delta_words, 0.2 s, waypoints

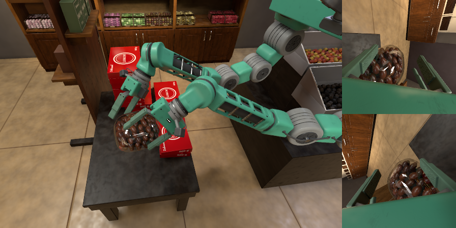R -170 516 469, -51 71 -49, 24 67 71, 104. L -86 500 356, -78 56 -28, -61 -79 13, 104. Base. Camera 940, 2 74 67, 100 -3 0

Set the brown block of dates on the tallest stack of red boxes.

R left 8 up 50 near 11 tipnear 4 cw 1 tipright 1 L left 22 up 48 away 17 tipaway 4 cw 3 tipleft 3 B500500500
